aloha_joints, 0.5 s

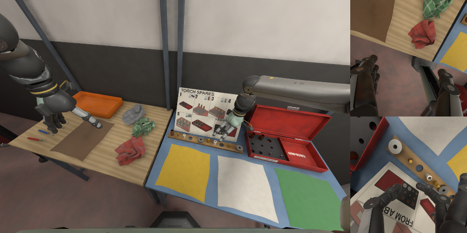R joints 104 46 -118 90 -72 9 13, 564 -321 112, 0 0 -100, -51 86 0, 31, tips 0 -25 145, 23 102 129, 0 24 147, -23 102 129. L joints 161 55 -145 120 -82 34 -131, 421 364 334, 0 1 -100, 1 -100 -1, 126, tips 0 76 145, 23 -74 147, 0 -74 147, -23 -74 147. Torso joints 788. Base. Head 0 45. Camera 136 0 667, 70 0 -71, 0 -100 0
[2.817, 0.954, -2.538, 2.089, -1.429, 0.590, -2.287, 1.00, 0.000, 0.076, 0.145, 0.023, -0.074, 0.147, 0.000, -0.074, 0.147, -0.023, -0.074, 0.147, 1.814, 0.796, -2.053, 1.579, -1.265, 0.164, 0.229, 0.25, 0.000, -0.025, 0.145, 0.023, 0.102, 0.129, 0.000, 0.024, 0.147, -0.023, 0.102, 0.129, 0.788, 0.000, 0.000, 0.000, 0.000, 0.785]

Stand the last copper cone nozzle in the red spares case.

[2.816, 0.957, -2.539, 2.091, -1.429, 0.588, -2.287, 1.00, 0.000, 0.076, 0.145, 0.023, -0.074, 0.147, 0.000, -0.074, 0.147, -0.023, -0.074, 0.147, 1.782, 0.580, -2.012, 1.549, -1.249, 0.182, 0.420, 0.25, 0.000, -0.026, 0.145, 0.023, 0.102, 0.130, 0.000, 0.024, 0.147, -0.023, 0.103, 0.129, 0.789, 0.000, 0.000, 0.000, 0.000, 0.785]
